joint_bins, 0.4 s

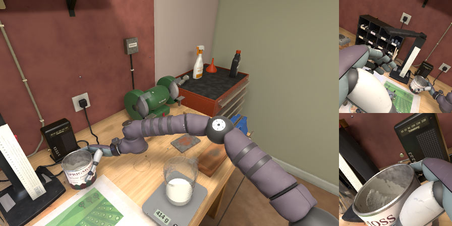R joints 51 56 47 62 32 22 -26, 806 -396 65, 50 77 -39, 86 -51 10, 107, tips 15 -19 139, 21 102 140, 3 102 141, -12 101 136, -28 98 122. L joints -38 -15 -2 110 -7 33 57, 474 22 463, 9 -83 -55, -99 -10 -2, 114, tips 15 24 137, 21 -109 141, 4 -109 141, -13 -110 136, -28 -111 118. Torso joints 512. Camera 415 54 663, 6 -84 -55, -99 -10 3

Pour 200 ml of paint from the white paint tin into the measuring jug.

128 128 128 128 128 128 128 205 128 116 126 128 137 129 129 133 129 128 130 128 127 128 128 128 128 128 128 128 128 128 255 128 128 128 128 128 128 128 128 128 128 128 128 128 128 128 128
